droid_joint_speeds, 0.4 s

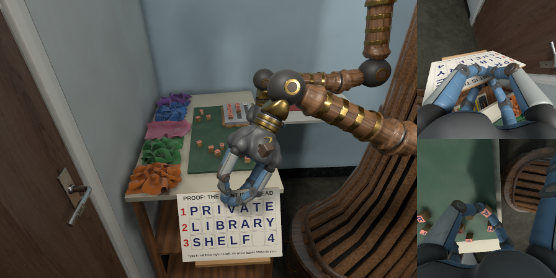R joints 42 -15 -49 108 -12 -97 -126, 449 -121 825, 0 0 -100, -64 77 -1, 19, tips 0 -20 179, 144 0 159, 0 19 179, -142 0 161. L joints -49 -11 49 125 -19 -88 -141, 587 403 1028, 48 43 -76, 58 49 65, 4, tips 0 12 175, 11 0 175, 0 -12 176, -11 -1 176. Torso joints 557. Base. Camera 575 835 1484, 9 -83 -55, -100 -6 -8

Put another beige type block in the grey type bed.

[-0.01, 0.02, -0.02, 0.17, 0.00, -0.19, 0.06, 0.98, 0.000, 0.000, 0.000, -0.012, 0.000, 0.011, 0.000, 0.000, 0.000, 0.005, 0.000, 0.007, 0.00, 0.00, 0.00, 0.00, 0.00, 0.00, 0.00, 1.00, 0.000, 0.000, 0.000, 0.000, 0.000, 0.000, 0.000, 0.000, 0.000, 0.000, 0.000, 0.000, 0.000, 0.000, 0.000, 0.000]
